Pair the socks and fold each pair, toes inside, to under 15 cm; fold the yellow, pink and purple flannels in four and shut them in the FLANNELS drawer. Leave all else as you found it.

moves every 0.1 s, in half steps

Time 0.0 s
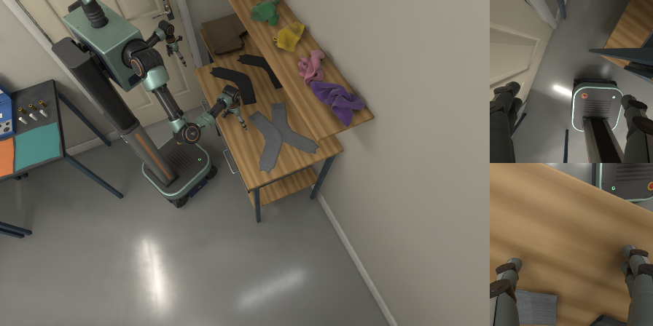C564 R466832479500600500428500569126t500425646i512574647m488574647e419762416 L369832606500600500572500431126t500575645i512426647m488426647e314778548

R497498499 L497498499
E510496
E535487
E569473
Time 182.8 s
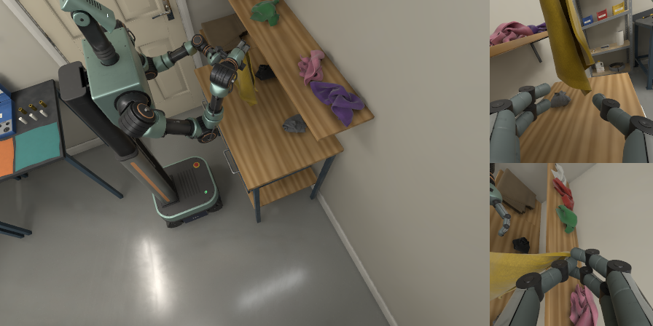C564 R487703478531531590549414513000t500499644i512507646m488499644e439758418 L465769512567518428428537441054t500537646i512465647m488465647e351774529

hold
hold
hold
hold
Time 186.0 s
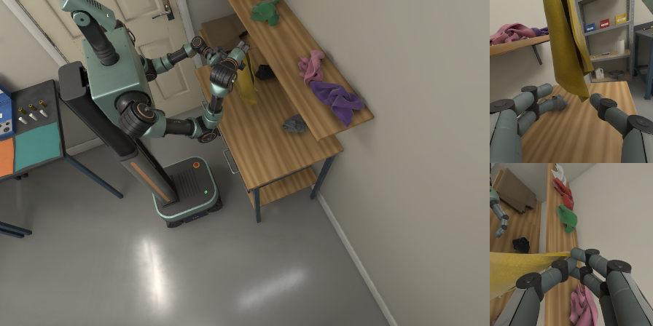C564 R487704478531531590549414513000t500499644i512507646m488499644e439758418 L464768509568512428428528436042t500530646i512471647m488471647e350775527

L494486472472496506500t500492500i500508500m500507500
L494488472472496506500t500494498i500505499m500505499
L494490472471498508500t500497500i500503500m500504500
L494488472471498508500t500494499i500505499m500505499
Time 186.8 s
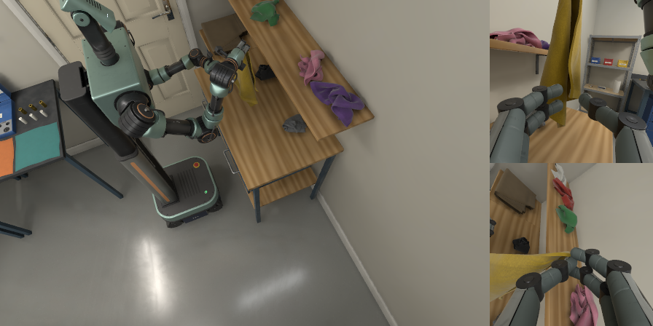C564 R487703478531531590549414513000t500499644i512507646m488499644e439758418 L463763497572490431431493428022t500520645i512480646m488481646e346778512

L511494478
L516496481
L518496481m500499500
L518496481
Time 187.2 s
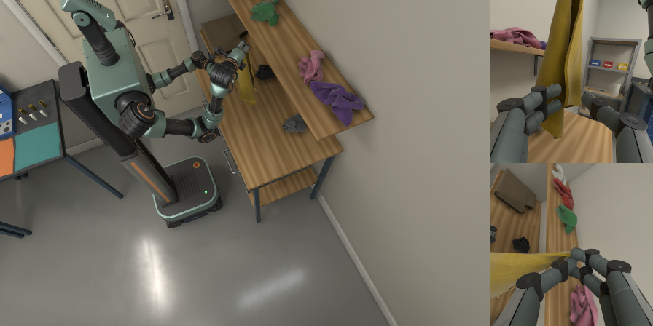C564 R487704478531531590549414513000t500499644i512507646m488499644e439758418 L467762493572490431431492429025t500522646i512479647m488479647e350779506

L516496481
L516494481
L515496482
L509496488
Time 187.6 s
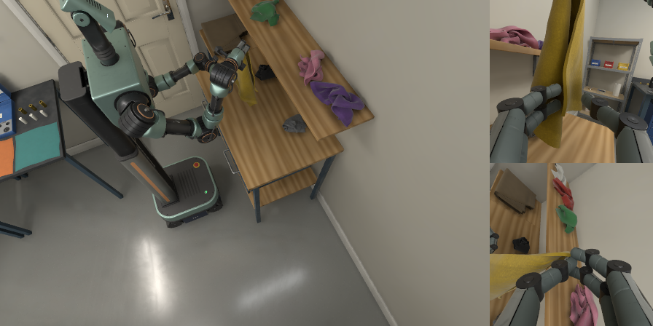C564 R487703478531531590549414513000t500499644i512507646m488499644e439758418 L470762489572490431430492429025t500522646i512479647m488479647e354779501

hold
hold
hold
hold
hold
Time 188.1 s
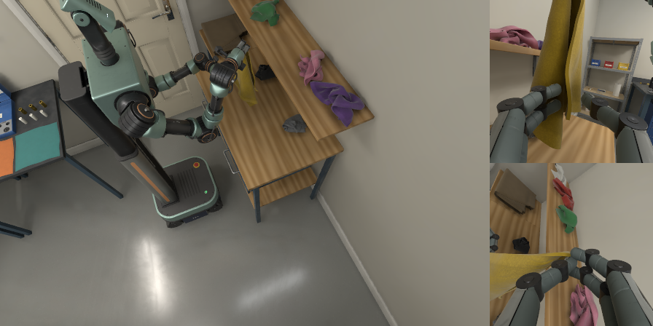C564 R487703478531531590549414513000t500499644i512507646m488499644e439758418 L470762489572490431430492429025t500522646i512479647m488479647e355779500

L497500501
hold
hold
hold
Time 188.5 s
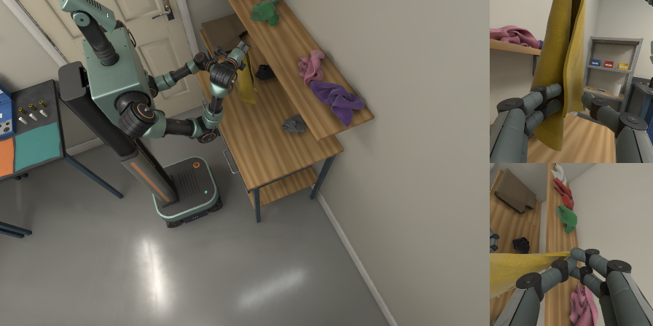C564 R487703478531531590549414513000t500499644i512507646m488499644e439758418 L470762490572490431431492429025t500522646i512479647m488479647e355779501

hold
hold
hold
hold
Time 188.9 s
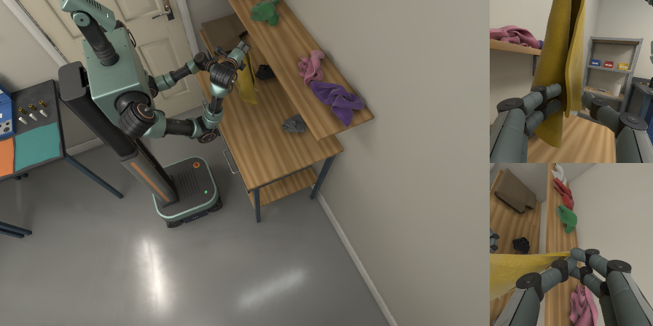C564 R487703478531531590549414513000t500499644i512507646m488499644e439758418 L470762490572490431431492429025t500522646i512479647m488479647e355779501

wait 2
Lt500494500i500505500m500505500
hold
Lt500494500i500505500m500505500
Lt500494500i500505500m500505500
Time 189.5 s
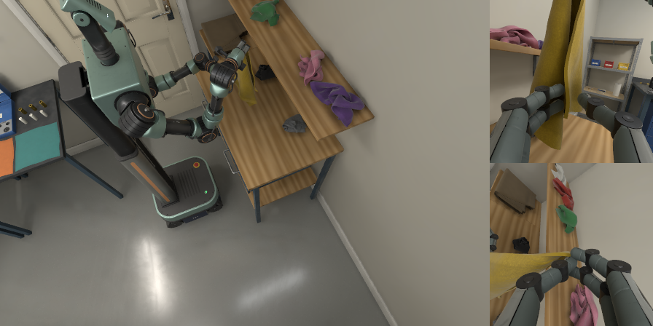C564 R487703478531531590549414513000t500499644i512507646m488499644e439758418 L470762490572490431431492429015t500516646i512484647m488483647e355779501

Lt500494500i500505500m500505500
Lt500494500i500505500m500505500
Lt500494500i500505500m500505500
Lt500494500i500505500m500505500
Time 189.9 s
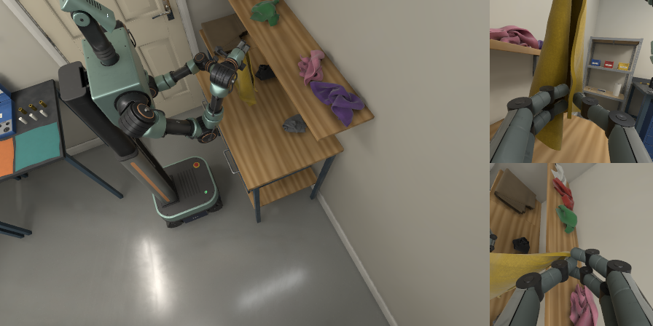C564 R487703478531531590549414513000t500499644i512507646m488499644e439758418 L470762490572490431431492429003t500509646i512489647m488489647e355779501

Lt500494500i500505500m500505500
Lt500493499i500506499m500506499
Lt500497498i500508499m500507499
Li500504498m500508499
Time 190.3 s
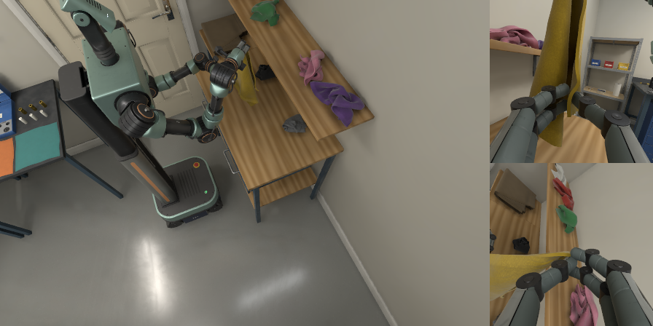C564 R487703478531531590549414513000t500499644i512507646m488499644e439758418 L470762490572490431431492429001t500508648i512490648m488491648e355779501

Lt500497498m500508499
Lt500494498i500505498m500503498
Lt500485494i500512496m500509495
Lt500478489i500518493m500515492
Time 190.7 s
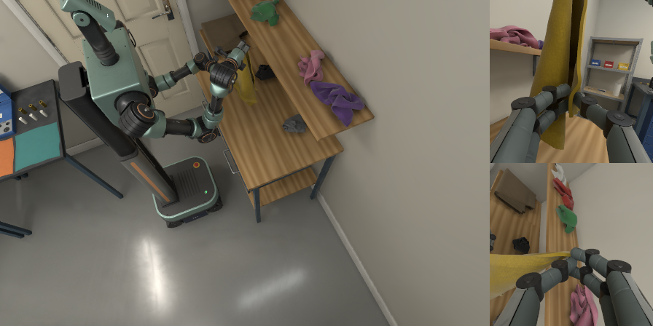C564 R487703478531531590549414513000t500499644i512507646m488499644e439758418 L470762490572490431431492429000t500509647i512491648m488493648e355779501

Lt500474485i500522490m500519490
hold
hold
hold
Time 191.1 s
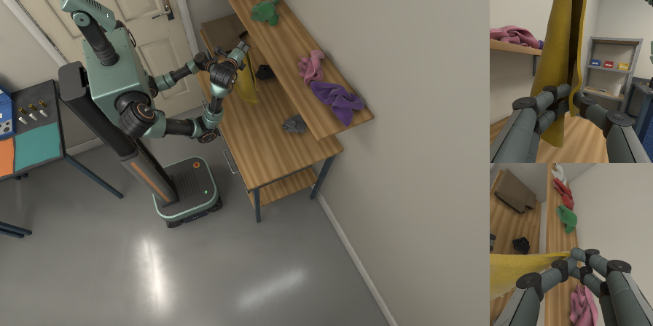C564 R487703478531531590549414513000t500499644i512507646m488499644e439758418 L470762490572490431431492429000t500509647i512491648m488494647e355779501

hold
hold
hold
hold
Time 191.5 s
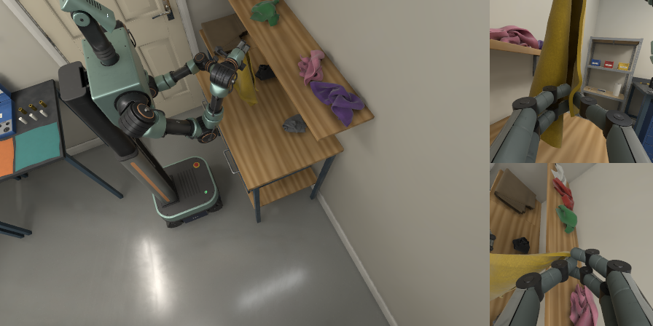C564 R487703478531531590549414513000t500499644i512507646m488499644e439758418 L470762490572490431431492429000t500509647i512491648m488494647e355779501

hold
hold
R500512494497500507500 L501494509507502503500
R504528489494502515500 L502492518514504508500
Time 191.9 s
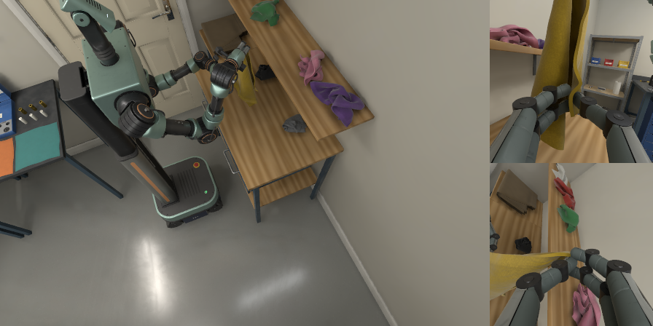C564 R487705477530533589552416514000t500499644i512507646m488499644e440758417 L471761491571493430430493429000t500509647i512491648m488494647e355779502

R508538486495502519500 L503490520518506509500
R505538487495502519500 L503490520519506507500
R505536487495502519500 L503488520519504507500
R503536486495502519500 L501490520518504509500
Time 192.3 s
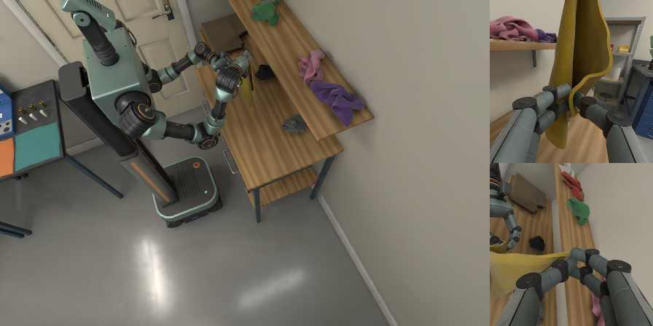C564 R489714474526541588564425516000t500499644i512507646m488500644e440760411 L472760495569507428428498431000t500509647i512491648m488494647e359778510

R506536485492502520500 L501490520518506509500
R505536487492502520500 L503490520519506507500
R505536487495502519500 L503490520519506507500
R505536487495500519500 L501490520517506507500
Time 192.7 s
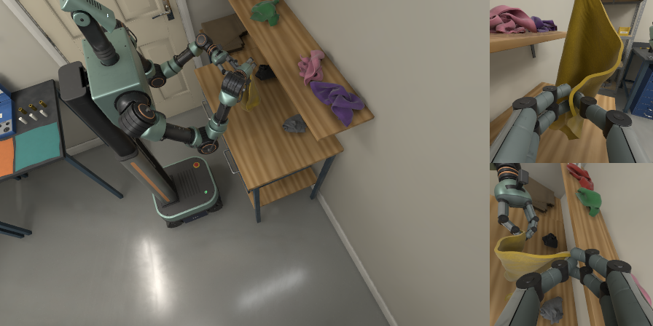C564 R491722472520548585574436519000t500499644i512507646m488500645e441761406 L472759500565521427425503434000t500509647i512491648m488494647e364776517

R506536485493502519500 L501490520517506507500
R505536487493502519500 L501490520518504509500
R505536487495502519500 L503490520518504509500
R505536487495502519500 L503490520519506507500
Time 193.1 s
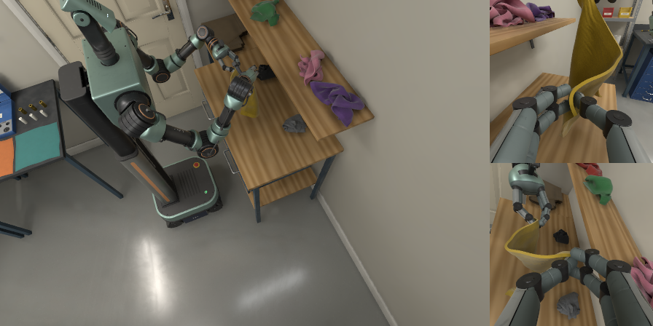C564 R492731469514555582583448521000t500499644i512507646m488500645e441762401 L473757504561534428422506438000t500509647i512491648m488494647e369774523

R506536485493502519500 L504490519519506507500
R506538485493502519500 L502490518519506507500
R507538488495502519500 L501490520518506509500
R505536487495502519500 L503490520518506509500
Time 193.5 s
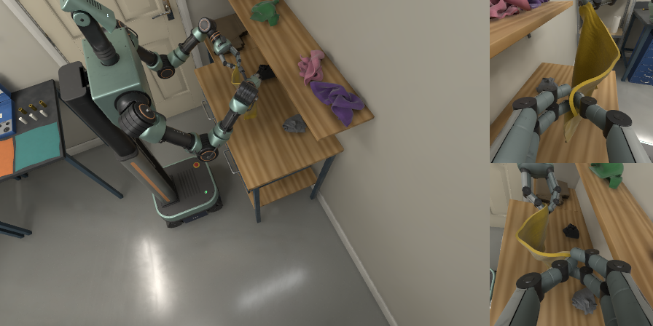C564 R494739466507560580590461522000t500499644i512507646m488500645e441763397 L474756509555547431419510442000t500509647i512491648m488494647e376770527

R505536487493502519500 L503488520519506507500
R505536487493502519500 L502490518519504507500
R505536487494502521500 L501490520518504509500
R505536487494502521500 L501490520518506509500
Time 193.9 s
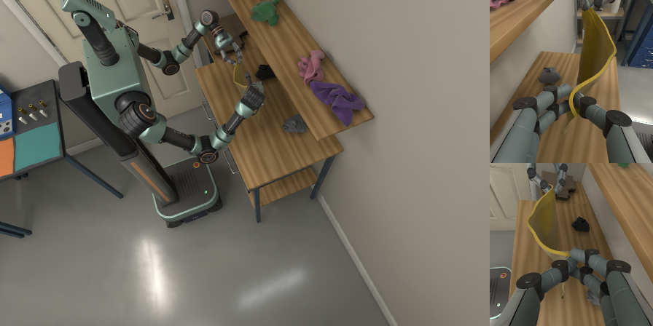C564 R495747464499564577595476522000t500499644i512507646m488500645e441763395 L475755513549558436416512447000t500508646i512492648m488495647e383766529

R508538486493502519500 L504490519519506507500
R507534488493502517500 L502490516517506507500
R501520492496500511500 L500492511
R497506497499500504500 L499496504504500501500
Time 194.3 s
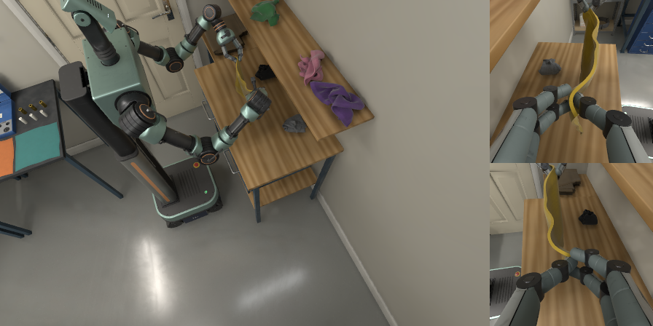C564 R496753462492566574597487522000t500499644i512506646m488500645e442762393 L475754516545566440414513451000t500508646i512492648m488495646e389763530

hold
hold
hold
L498498499
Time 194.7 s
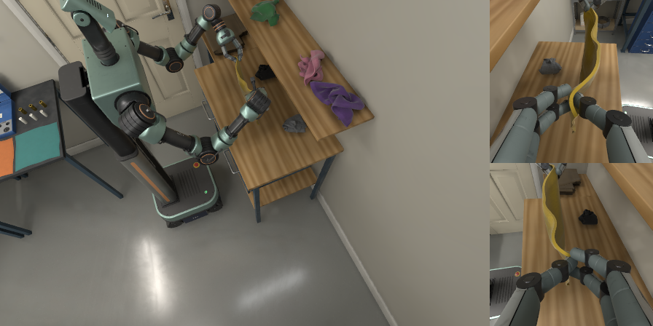C564 R496753462493566574597486522000t500499644i512506646m488500645e442762393 L475754516545566440414513450000t500508646i512492648m488495646e389763530

R500498500
hold
hold
hold
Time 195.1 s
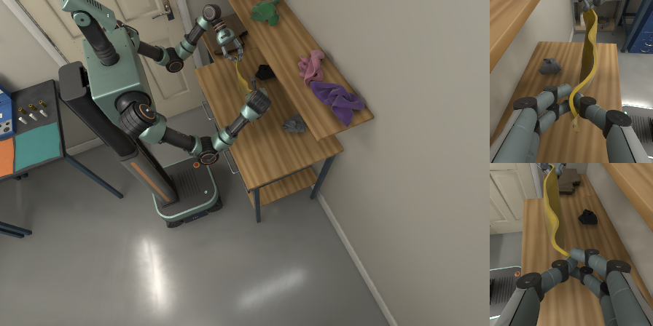C564 R496753462493566574597486522000t500499644i512506646m488500645e442762393 L475754516545566440414513450000t500508646i512492648m488495646e389763530

hold
R497498501
hold
hold
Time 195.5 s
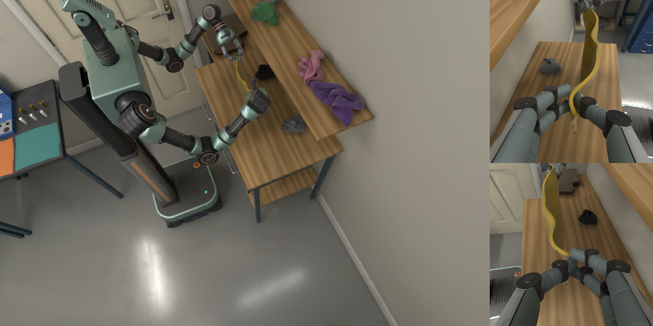C564 R496754462493566574597486522000t500499644i512506646m488500645e442762394 L475754516545566440414513450000t500508646i512492648m488495646e389763530

hold
hold
hold
hold
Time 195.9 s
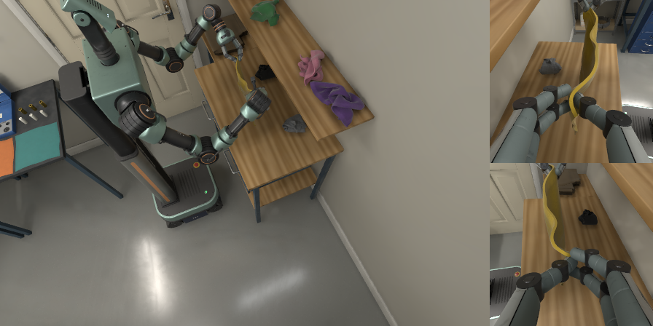C564 R496753462493566574597486522000t500499644i512506646m488500645e442762394 L475754516545566440414513450000t500508646i512492648m488495646e389763530

hold
hold
hold
hold
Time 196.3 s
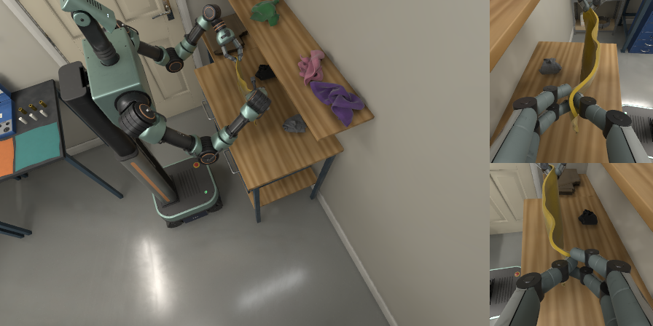C564 R496753462493566574597486522000t500499644i512506646m488500645e442762394 L475754516545566440414513450000t500508646i512492648m488495646e389763530

hold
hold
hold
hold
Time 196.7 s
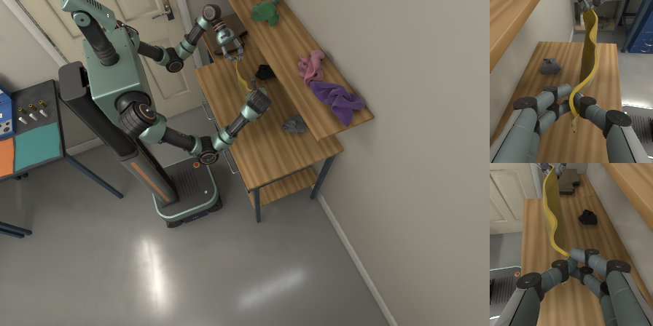C564 R496753462493566574597486522000t500499644i512506646m488500645e442762394 L475754516545566440414513450000t500508646i512492648m488495646e389763530

hold
hold
hold
hold
